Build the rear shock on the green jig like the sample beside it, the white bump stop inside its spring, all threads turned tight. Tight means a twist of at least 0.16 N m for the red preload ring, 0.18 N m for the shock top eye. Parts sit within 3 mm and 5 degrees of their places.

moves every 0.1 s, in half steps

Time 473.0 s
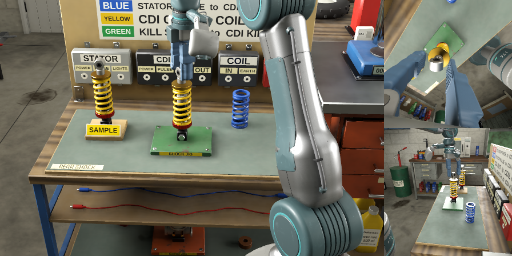C532 R494639540500600500551500414047e533561454

R518498512499384498500
R516498514500386500500
R511498518500386500500
R507498519500390500500
R502498516499408498500
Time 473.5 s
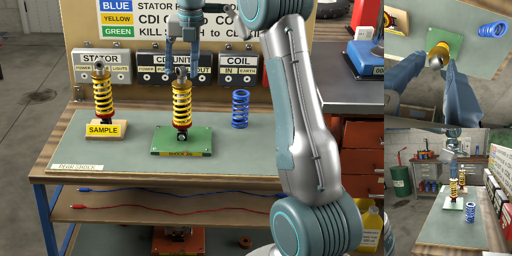C532 R497639544500600499600500499047e534562457

R499496511502434499480
R492498502502464499500
R487498497500488500460
R486498496500498500460
R495496497
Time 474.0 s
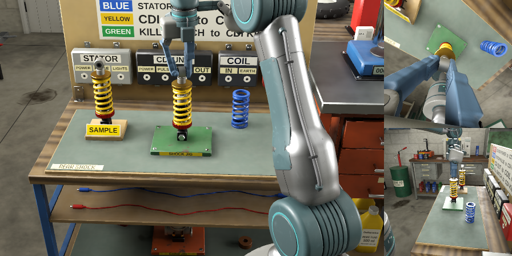C532 R494639545501600500597500522019e532564459

hold
hold
R506494498
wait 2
R505494496500526500500
R507494494500552500500
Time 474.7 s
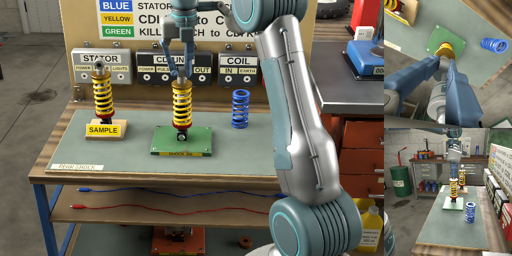C532 R494639545501600500599499511018e532564459

R506494492501582502500
R506494490502604501500
R504494491502616499500
R504494491500618500500
R502494491500618500500
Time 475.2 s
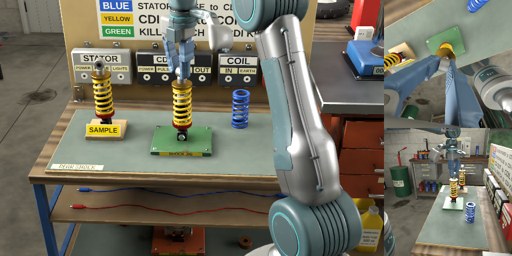C532 R492640543500600500567500426018e532563457

R502494491500618500500
R500494494500618500500
R501494496502618499500
R501494496502618499500
R501494498502618499500
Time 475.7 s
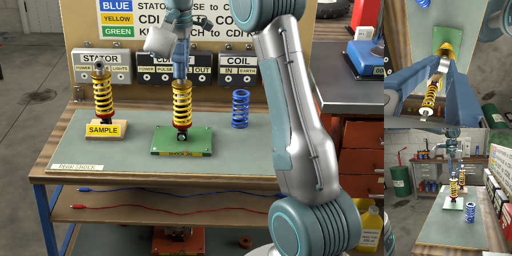C532 R490640543500600500469500405018e531563457

R502494499500620500500
R502494499500620500500
R504494501502618499500
R504494501502612499500
R506494500500588500500
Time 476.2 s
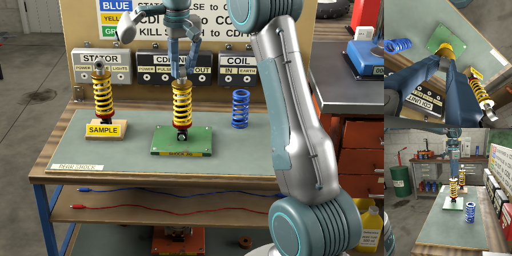C532 R489640545500600500403500477018e530564459

R508494498500560500500
R507494496501544498500
R507494496501540498500
R508494498499540498500
R506494498499546498500
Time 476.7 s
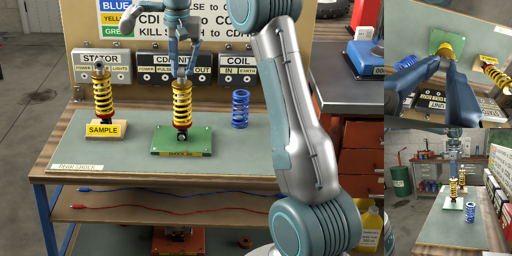C532 R489640546500600500401500515018e530565459

R508494500499572498500
R508494500501600498500
R511494501499616498500
R513494501499618498500
R512494499499618498500
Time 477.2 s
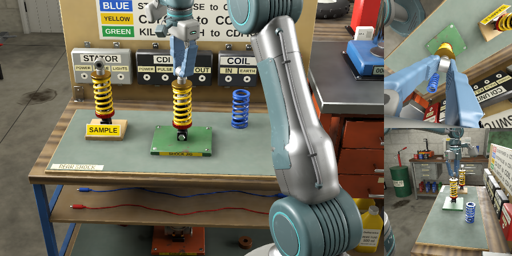C532 R491640547499600500452500588018e530565461

R513494496501618498500
R513494494499618498500
R513494494499618498500
R512494492499618498500
R512494492499614498500
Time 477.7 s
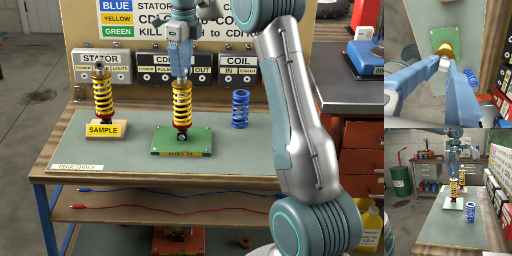C532 R493640547500600500554500584018e531564460

R510494493499592498500
R509494493499568498529
R507494496499538498500
hold
hold
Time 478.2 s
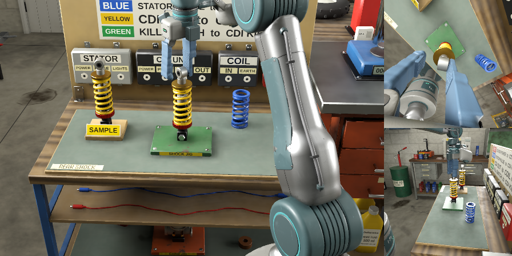C532 R494639546500600500583500555047e532564459

hold
hold
hold
R512498505
R520498511500496500500
R514498513500478500500
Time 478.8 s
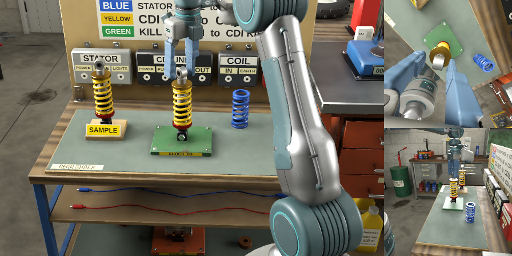C532 R496639548501600500582500558047e532564460

R500496508500452500500
R490496507500420500500
R484498509500398500500
R481498507500388500500
R480498502500384500500
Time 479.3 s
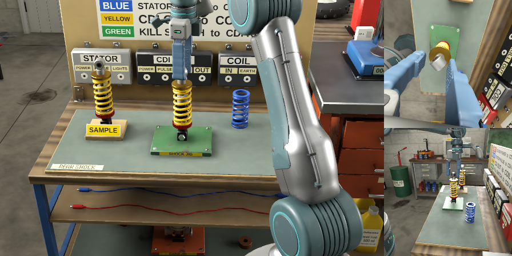C532 R493639550501600500513500599047e530566463

R481498497499384502500
R479498493499384502500
R480498489500386500500
R483496484500386500500
R488496480500386500500
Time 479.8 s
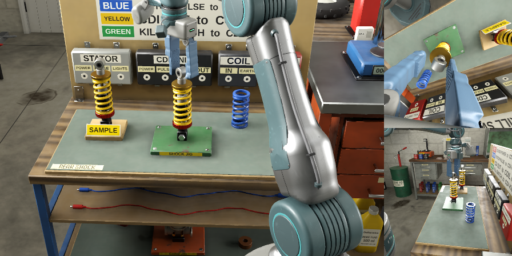C532 R487639548501600500420501560047e528567463

R492498479499384502500
R496498476499384502500
R500498477498386501500
R506496476500386500500
R510498476500386500500
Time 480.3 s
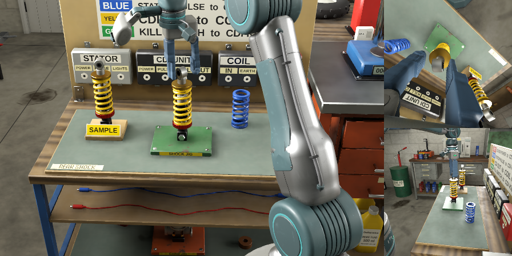C532 R487640542500600501408501460047e529564458

R515496479498386501500
R517496485498384499500
R520498488498384499500
R522498490500386500500
R523496494500386500500
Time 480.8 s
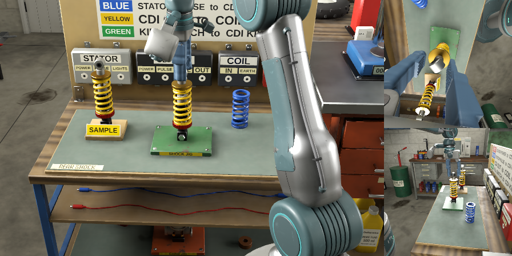C532 R491639539500600501490501401047e532561454

R524496497500384500500
R522498504498384499500
R523498508499386498500
R518498512499386498500
R516496514500386500500
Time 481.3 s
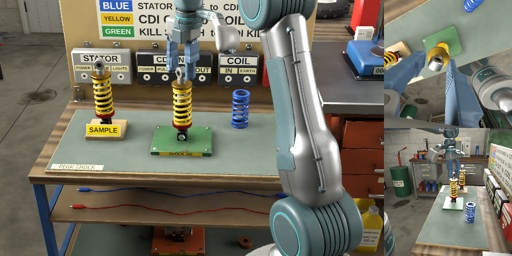C532 R496639541500600500582500442047e534561455

R511498518500384500500
R508498521500388500500
R502498516500408500500
R499498511502434499480
R492498502502464499500
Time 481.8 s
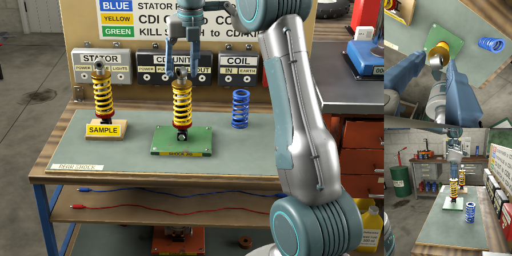C532 R497639546500600500598500520046e533563458

R486498496502488499460
R486498494500500500462
R498496494
R505494496
hold
hold
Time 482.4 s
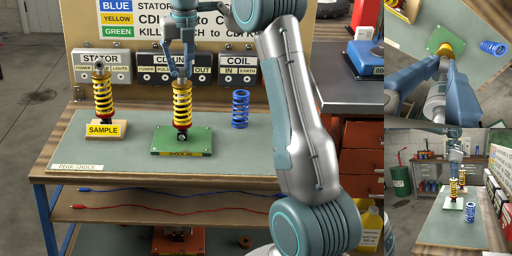C532 R494640545501600500598499522019e532564459

R507494496500524500500
R506494492500552500500
R506494490501584502500
R505494488501606502500
R503494489500618500500
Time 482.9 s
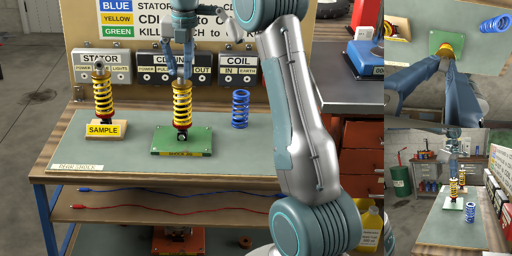C532 R493640544500600500595500468018e532563457

R503494489500620500500
R501494489500620500500
R500494492500620500500
R500494492502620499500
R498494494502620499500
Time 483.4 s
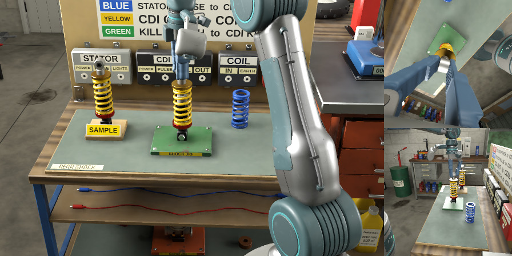C532 R491640542500600500517500402018e531563457

R499494496502622499500
R499494498500622500500
R500494500502620499500
R502494499502620499500
R502494501502622499500
